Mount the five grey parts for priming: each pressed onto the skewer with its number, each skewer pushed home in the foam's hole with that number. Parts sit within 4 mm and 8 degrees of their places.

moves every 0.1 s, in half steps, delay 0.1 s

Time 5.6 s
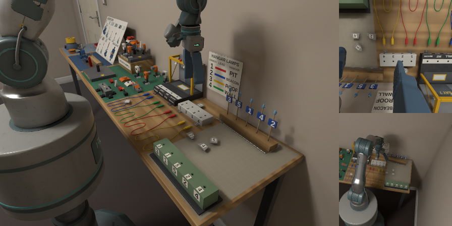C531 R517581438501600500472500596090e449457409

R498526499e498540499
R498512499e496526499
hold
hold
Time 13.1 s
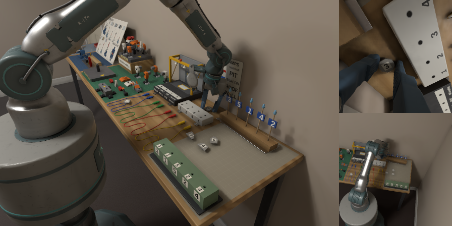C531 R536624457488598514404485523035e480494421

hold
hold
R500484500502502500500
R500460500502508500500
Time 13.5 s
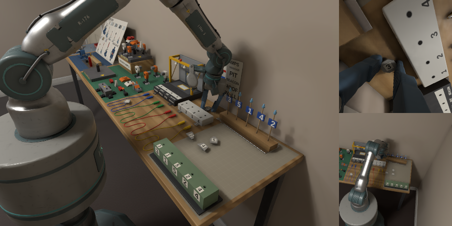C531 R536623457487598514404484523030e480494421

R501432496500516500500
R503412491498528502500
R510400488500536502500
R518398483501540502500
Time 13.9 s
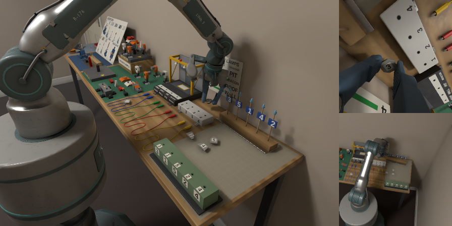C531 R537609456489598516409484538030e473484417

R526400477501540502500
R534404468501540502500
R543414460501534502500
R552426450500522500500
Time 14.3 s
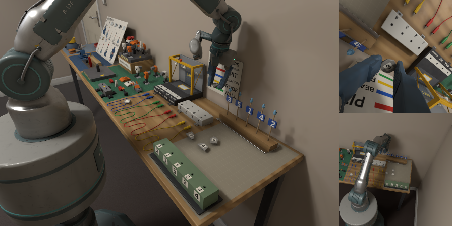C531 R544588451494598519424483563030e469477411

R549448452500510500500
R541468458
R525486471
hold
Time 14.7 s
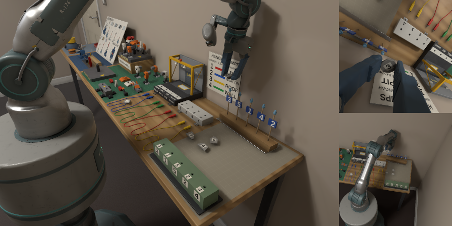C531 R554578441495598520429482569030e472478406

hold
R497496500
hold
R498506497501498502500
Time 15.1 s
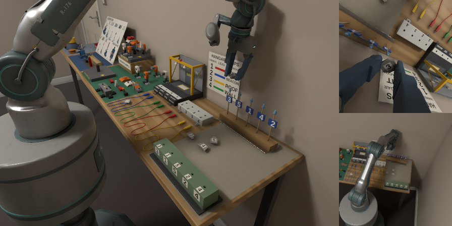C531 R554578440495598519429483568030e472478406

R495524496505496504500
R495534496505496504500
R496532498
R497526499
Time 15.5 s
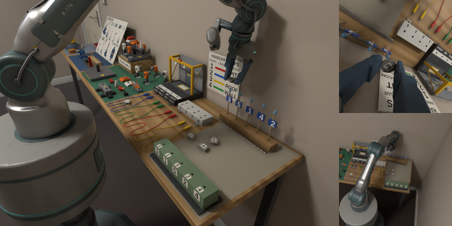C531 R554584440492597522428479566030e474481406

R497520499
R498516501
R501512502
R501516502
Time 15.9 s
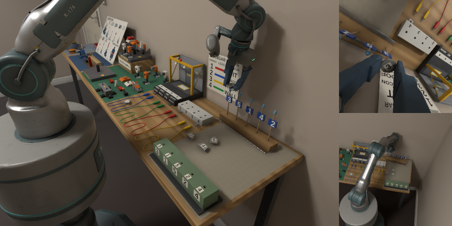C531 R554588440492597522428480566030e476483406

R501524502
R499524503
R497524502501500502500
R497516500
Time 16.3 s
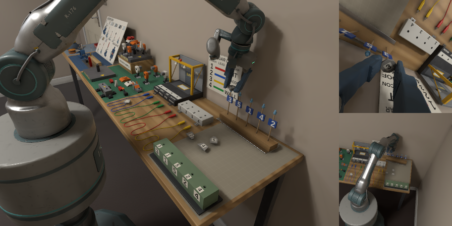C531 R555590440493597522428480566030e477484406

R496500498
R496486498
R496470498
R496466498
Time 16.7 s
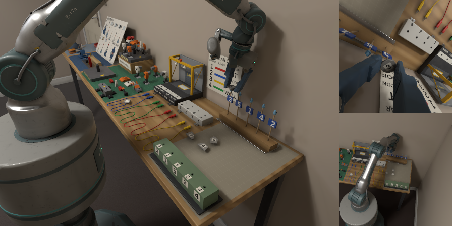C531 R555588440492597522428479566030e476483406

R496478498
R497494499
hold
hold
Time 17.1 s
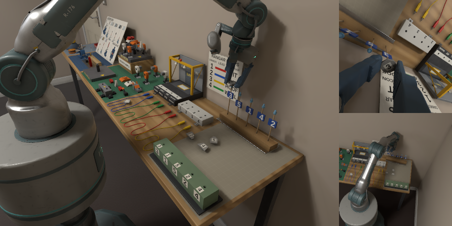C531 R555585440492597522428479566030e475482406

hold
hold
hold
R496496501
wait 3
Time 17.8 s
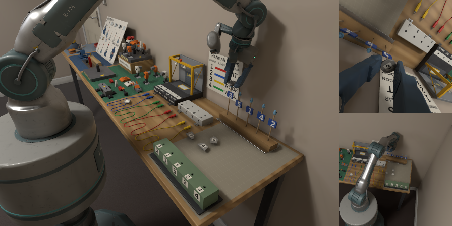C531 R554585440492597522428479566030e475482406

R495476496500494500500
R485454489500486500500
R461446466500472500500
R436456446498460501500
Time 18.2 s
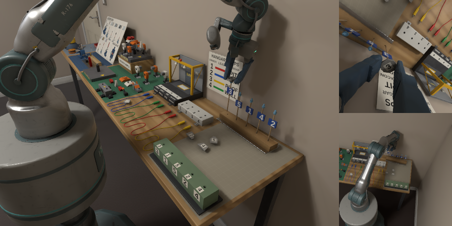C531 R551578437490597521421479558030e471477404

R424468434500456500500
R419478430500454500500
R418486429499452503500
R420490427499452502500
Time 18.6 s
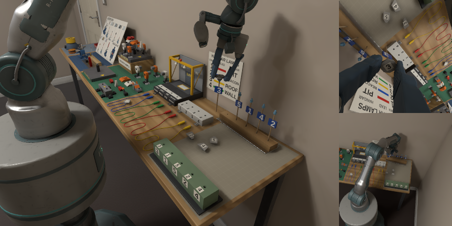C531 R534573422484597517406480528030e460467398

R420494428498454500500
R417496427498454500500
R417498427498452502500
R419500426498452500500
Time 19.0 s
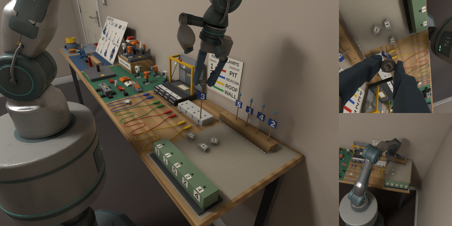C531 R517572407479597510402480495030e449460393

R420500428498454500500
R418500429498454499500
R420502428497454501500
R426504432499456502500
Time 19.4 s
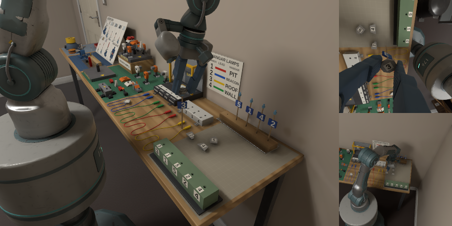C531 R500573391477597502410480462030e437455389

R439504446499464502500
R456502462497474500500
R476500479497486500500
hold
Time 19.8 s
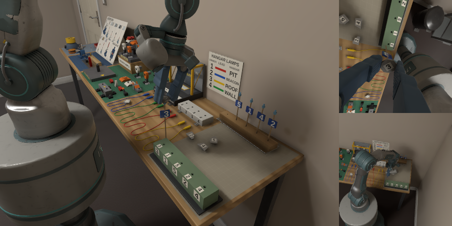C531 R491574383477597497419479445030e431453387

R497498500500500500500
hold
hold
hold
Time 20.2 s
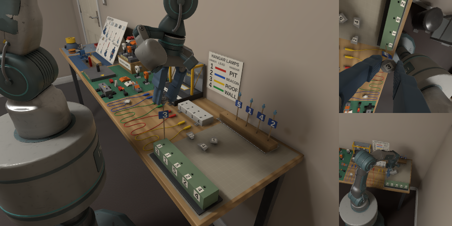C531 R491574383477597497419479445030e430453387

R496508496
R494518492
R495522493
R497520497
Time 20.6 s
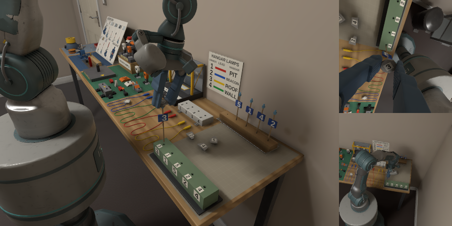C531 R490577381477597497419479445030e432453387

R497524500
R499528501
R499526501
R497524500
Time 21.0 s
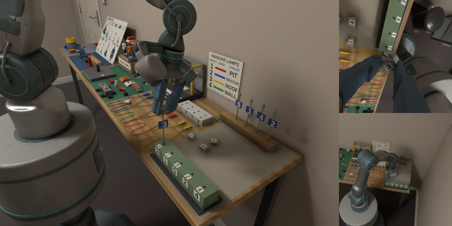C531 R490583381476597497419479445030e436455387

R494528500
R494530500
R494526500
hold
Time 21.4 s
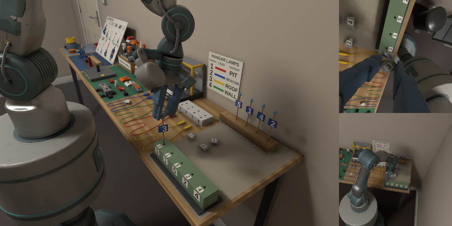C531 R490585382478598498419481445030e438455386

R497516500
R497506500
R497504500
R497504500
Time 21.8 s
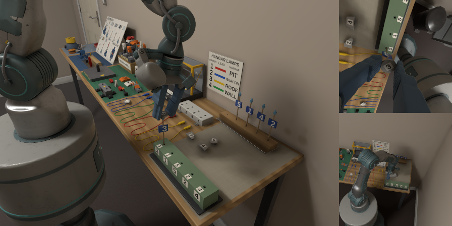C531 R490585382477597497419479445030e438455386

hold
hold
R497504500500500500510
R497504500500500500508
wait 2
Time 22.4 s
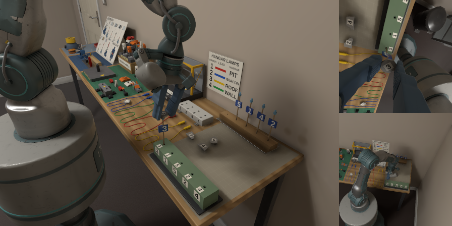C531 R490586381477597498419479445038e438455386

hold
hold
R499484501
R499458501
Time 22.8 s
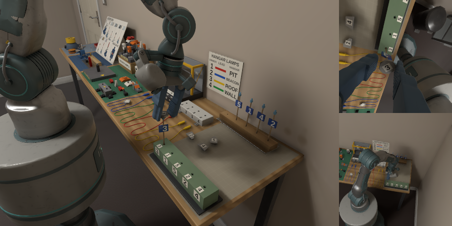C531 R490585382477597497419479445038e438455386

R511456515
R533484541500502497500
R551520559501504499500
R557542566501504499500
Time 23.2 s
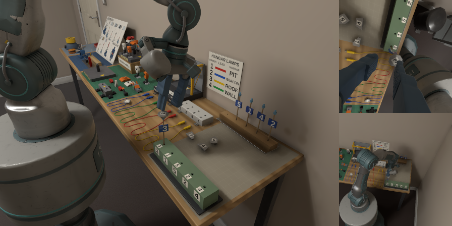C531 R497582389478597498418480446038e440456389

R553554561501504498500
R547562556503506497500
R543570552
R537576546503504497500
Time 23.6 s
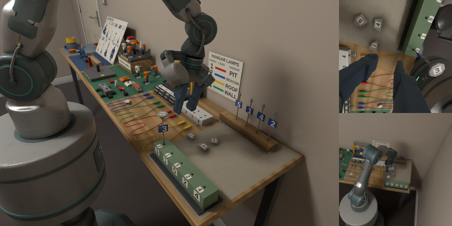C531 R508595401478598499417481448038e455464394

R530582537504504495500
R523584526502504494500
R513576515501504496500
R507560510
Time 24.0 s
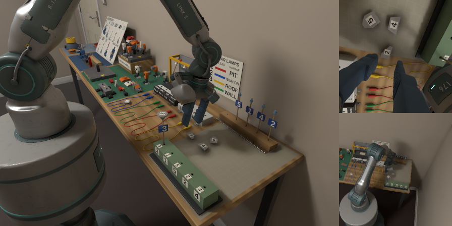C531 R513613407480598501415483450038e468474398

R502536504502502497500
R500514500
hold
hold
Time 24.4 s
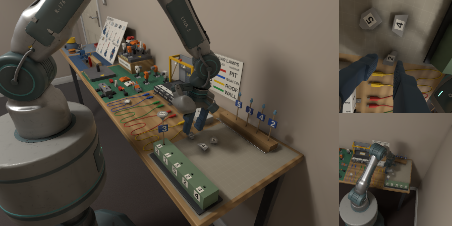C531 R513618408481598502414485451038e471476399

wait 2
R497506498500500500493
R497516498
R498520499
R497520500
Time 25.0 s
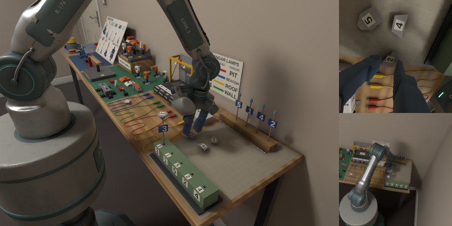C531 R513620407481598502414485451031e473478399

R497516500
R499510502
R500504500
hold
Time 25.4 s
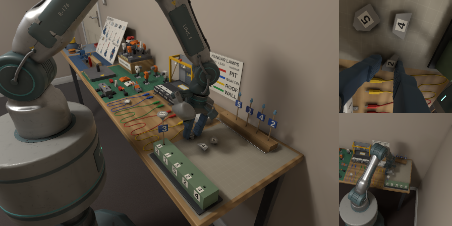C531 R513624407481598502414485451031e475480399

hold
R497498500
R497498500500500500469
hold
hold
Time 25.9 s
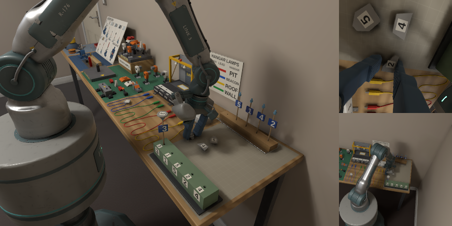C531 R513624407481598502414485451025e475480399

hold
R500494500500502500500
R507474500500508500500
R518450498500516500500
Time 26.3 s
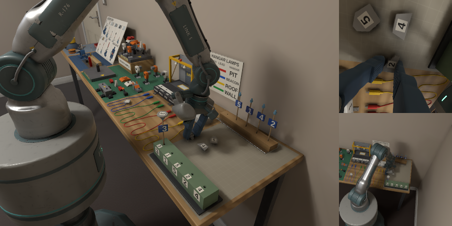C531 R514622407481598502413484453024e474479399

R545434494500532500500
R572430491499546502500
R585430488499552502500
R590434487500554500500
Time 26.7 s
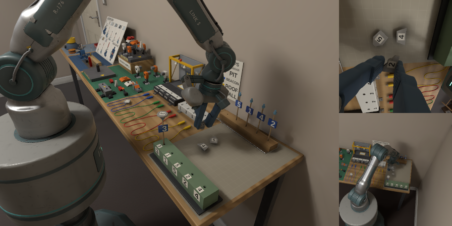C531 R528608406482598507403484481024e472477395

R591434488500554500500
R592436490500554500500
R593438489500554500500
R594440488500554500500
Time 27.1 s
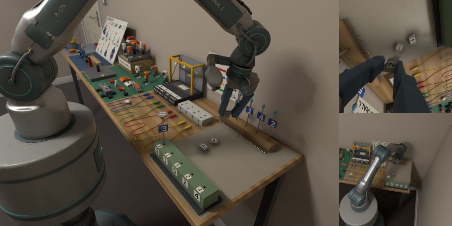C531 R551593403486598514405483526024e476481391

R593442486500552500500
R595444487500552500500
R595446490501554498500
R593452489501552497500
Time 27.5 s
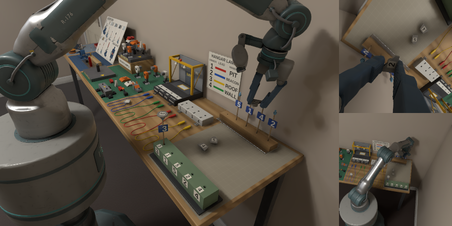C531 R570583400492598518420483557024e484490388

R574468489502542499500
R553486493500530500500
R527494499499516498500
R507496502
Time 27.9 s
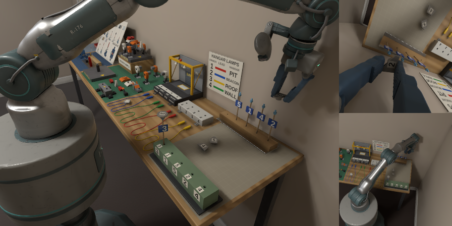C531 R582579398496598520436483575024e490500387

hold
hold
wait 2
R497498503
hold
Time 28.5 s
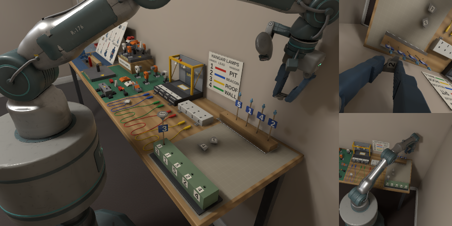C531 R582579398497598520436483575024e490499387

R497498503
R499498501
hold
hold
R492514500503500500500
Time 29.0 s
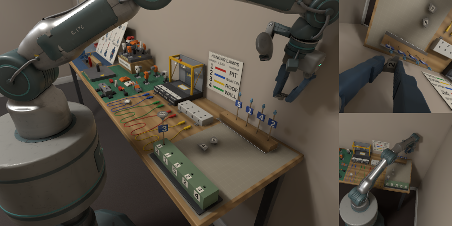C531 R583579398497598520436483575024e490500387

R489530499504502502500
R492534500
R497528500
R497524500
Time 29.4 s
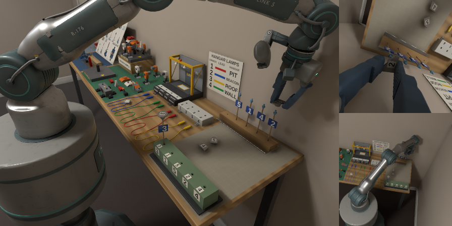C531 R582586398496598521436481575024e491501386

R496520501
R497514500
R497510497
R497518497
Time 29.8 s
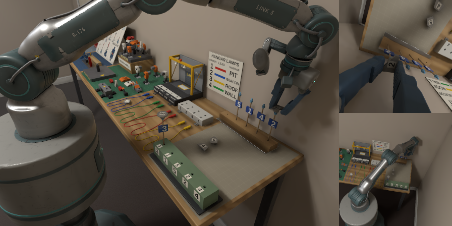C531 R582590397496598521436481575024e492502386

R499524501
R497526503
R497524503
R496510501
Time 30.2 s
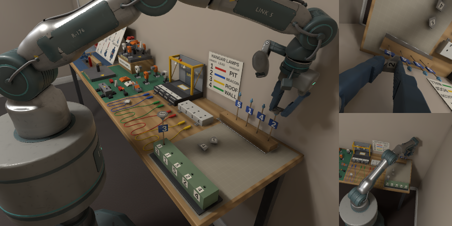C531 R582591397497598521436482575024e492503386

R496494501
R494478500
R494466500
R494470500
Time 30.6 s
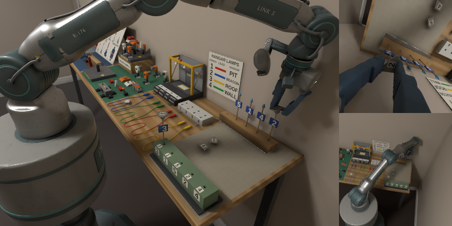C531 R582587397496598521436481575024e491502386

hold
hold
hold
hold
